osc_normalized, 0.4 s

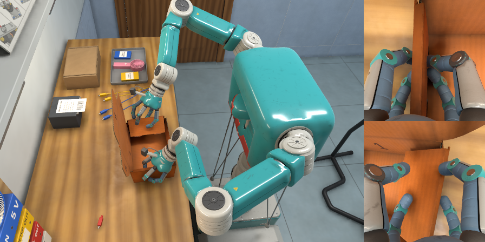R 511 -52 84, 49 35 -80, -42 -70 -57, 60, tips 0 -33 123, 33 0 123, 0 41 124, -33 0 123. L 501 167 26, 62 13 -77, 62 -68 38, 10, tips 0 10 119, 15 0 119, 0 -14 118, -13 0 118. Base. Camera 474 725 958, -11 -65 -75, -99 12 3

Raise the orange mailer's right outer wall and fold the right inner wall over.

[0.030, 0.017, -0.135, -0.305, -0.200, -0.233, 0.22, 0.000, 0.000, 0.000, 0.000, 0.000, 0.000, 0.000, -0.028, -0.004, 0.000, 0.000, 0.000, 0.000, 0.000, 0.000, 0.000, 0.000, 0.000, 1.00, 0.000, 0.000, 0.000, 0.000, -0.006, 0.000, 0.000, 0.000, -0.006, 0.000, 0.000, 0.000, 0.000, 0.000, 0.000]
